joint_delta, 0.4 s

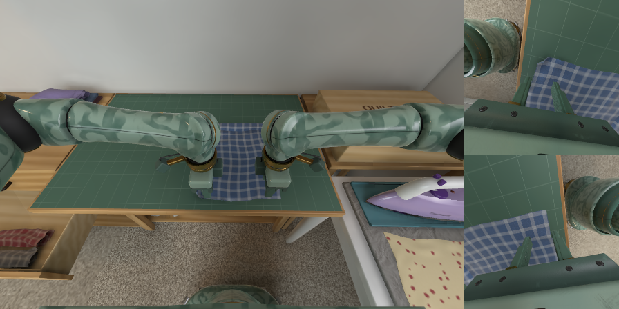R joints 95 32 -97 119 110 -100 29, 410 -99 852, 2 0 -100, -100 1 -2, 41. L joints 95 26 -98 116 110 -99 31, 407 67 850, 1 0 -100, 100 -1 1, 41. Torso joints 256. Base. Head 0 52. Camera 176 0 1284, 62 0 -78, 0 -100 0

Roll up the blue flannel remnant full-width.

R500500496508503499508500 L499500498508503502506500 B500500500 E500500
